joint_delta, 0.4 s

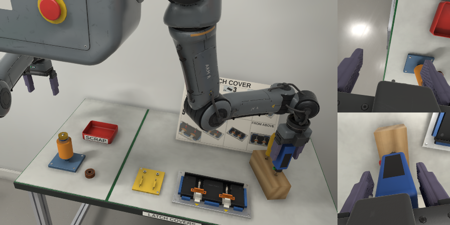R joints 10 9 50 75 44 -87 66, 298 -614 975, 1 0 -100, -34 94 0, 70. L joints -10 -5 14 110 4 -100 -18, 360 309 1029, 0 -6 -100, -1 -100 6, 94. Torso joints 706. Base. Camera -504 -308 1614, 82 11 -56, 19 -98 8

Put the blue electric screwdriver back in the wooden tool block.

R433556411609550356538500 B500500500
